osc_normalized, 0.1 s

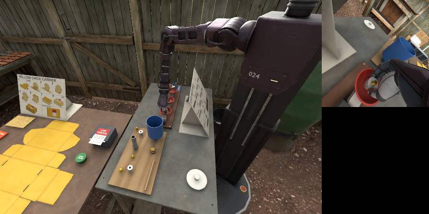R 136 -450 97, -11 -8 -99, 82 56 -14, 19, tips 11 24 104, 21 55 105, 5 55 104, -8 35 49, -18 34 44. Base. Camera 685 55 758, -54 -54 -65, -69 72 -3

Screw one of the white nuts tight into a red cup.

[0.000, 0.000, 0.000, 0.000, 0.000, 0.000, 0.90, 0.000, 0.000, 0.000, 0.000, 0.000, 0.000, 0.000, 0.000, 0.000, 0.000, 0.000, 0.000, 0.000, 0.000, 0.000, 0.000, 0.000, 0.000]
